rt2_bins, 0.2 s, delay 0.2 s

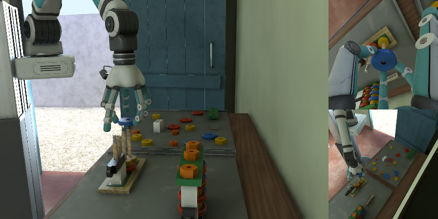R 314 -519 153, 0 0 -100, 92 -39 0, 52, tips 0 -33 146, 100 -32 140, 21 28 146, -19 27 146, -89 -29 145. Base. Camera 213 -1340 358, 24 95 -22, 97 -25 -3

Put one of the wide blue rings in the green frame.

0 128 129 105 128 128 128 196 128 128 128 128 128 128 128 128 128 128 128 128 128 128 128 128 128 128
